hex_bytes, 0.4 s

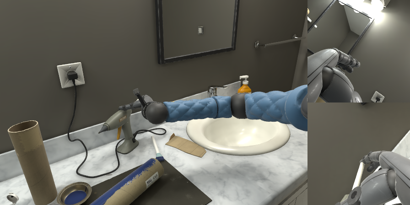R -107 347 811, -76 41 50, 52 -7 85, 96, tips 42 -6 122, 30 117 116, 6 113 118, -19 115 116. L -140 113 124, 13 3 99, 89 43 -13, 96, tips 17 13 122, 29 -106 124, 6 -107 125, -18 -107 121. Camera 515, -2 37 93, 100 5 0

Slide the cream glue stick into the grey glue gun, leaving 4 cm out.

8027FA8028008008002698018378037F57C281F8007CB8268067C58237FC7FC7FB800800800000800800800800800800800800800800800800
